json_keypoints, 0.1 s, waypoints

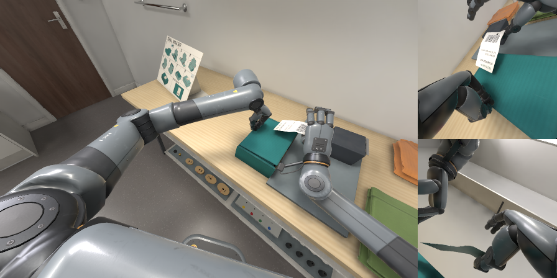R 564 -237 982, 95 -17 -25, 27 12 95, 68, tips 17 4 124, 27 89 125, 6 89 125, -16 89 121. L 595 -74 891, -6 9 -99, -55 83 11, 0, tips 13 -38 121, 23 -47 124, 6 -51 124, -13 -52 121. Base. Camera 124 18 1317, 64 16 -76, 24 -97 0
{"right": {"points": [449.2, -217.3, 1012.2, 551.6, -242.5, 939.8, 575.7, -231.8, 1024.2], "thumb": [17.3, 4.2, 123.7], "index": [27.4, 88.9, 124.7], "middle": [5.6, 89.4, 124.8], "ring": [-16.4, 89.3, 121.0]}, "left": {"points": [602.6, -84.9, 1010.6, 589.9, -65.4, 892.5, 600.9, -81.9, 890.3], "thumb": [13.2, -38.3, 121.4], "index": [23.5, -46.9, 123.6], "middle": [5.6, -50.9, 124.3], "ring": [-13.0, -51.8, 121.1]}, "base": [0.0, 0.0, 0.000]}

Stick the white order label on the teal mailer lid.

{"right": {"points": [450.5, -217.5, 1012.1, 552.7, -242.5, 939.6, 576.9, -232.0, 1023.5], "thumb": [16.5, 3.9, 123.7], "index": [27.5, 89.3, 124.7], "middle": [5.6, 89.6, 124.8], "ring": [-16.5, 89.6, 121.0]}, "left": {"points": [603.0, -84.4, 1003.9, 589.7, -63.8, 886.0, 600.7, -80.3, 883.5], "thumb": [14.5, -40.9, 120.8], "index": [23.6, -52.3, 125.2], "middle": [5.6, -49.9, 124.2], "ring": [-13.4, -51.7, 121.1]}, "base": [-0.1, 0.0, 0.001]}
